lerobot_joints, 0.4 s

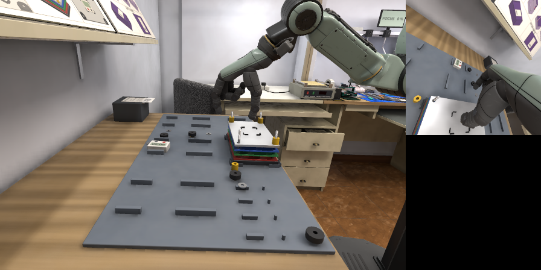R joints -21 7 112 -27 -89 28, 576 103 123, -1 -13 -99, 96 -26 2, 49, tips 20 9 149, 20 102 150, 8 52 90, -13 48 79. Torso joints 709. Base. Camera 569 716 281, 14 -92 -36, -99 -16 3
{"j1.pos": -21.2, "j2.pos": 6.5, "j3.pos": 111.5, "j4.pos": -26.7, "j5.pos": -88.9, "j6.pos": 27.7, "grip.pos": 42, "thumb_x.pos": 19.8, "thumb_y.pos": 9.2, "thumb_z.pos": 148.8, "index_x.pos": 19.5, "index_y.pos": 101.5, "index_z.pos": 149.7, "middle_x.pos": 7.8, "middle_y.pos": 52.3, "middle_z.pos": 89.8, "ring_x.pos": -13.3, "ring_y.pos": 48.2, "ring_z.pos": 79.3, "t1.pos": 708.7, "forward.pos": 0.0, "left.pos": 0.0, "turn_left.pos": 0.0}

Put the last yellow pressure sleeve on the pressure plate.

{"j1.pos": -26.6, "j2.pos": 8.4, "j3.pos": 110.1, "j4.pos": -27.9, "j5.pos": -90.1, "j6.pos": 23.7, "grip.pos": 22, "thumb_x.pos": 19.8, "thumb_y.pos": 25.0, "thumb_z.pos": 148.8, "index_x.pos": 19.5, "index_y.pos": 83.8, "index_z.pos": 149.7, "middle_x.pos": 7.5, "middle_y.pos": 52.5, "middle_z.pos": 89.8, "ring_x.pos": -13.4, "ring_y.pos": 49.1, "ring_z.pos": 79.0, "t1.pos": 708.7, "forward.pos": 0.0, "left.pos": 0.0, "turn_left.pos": 0.0}
